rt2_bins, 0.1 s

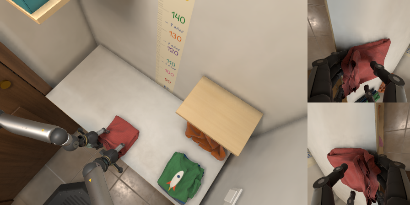R 625 -62 40, 52 7 -85, -85 10 -51, 55, tips 0 -37 145, 23 36 147, 0 36 147, -23 36 147. L 628 55 41, 51 -19 -84, 85 -3 52, 56, tips 0 38 145, 23 -36 147, 0 -36 147, -23 -36 147. Base. Camera 629 -296 1176, 28 21 -94, 62 -79 1

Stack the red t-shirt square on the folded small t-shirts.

0 127 128 128 128 128 129 155 128 125 128 128 128 128 128 128 128 128 128 128 127 128 128 128 128 128 154 128 129 128 128 128 128 128 128 128 128 128 128 128 128 128
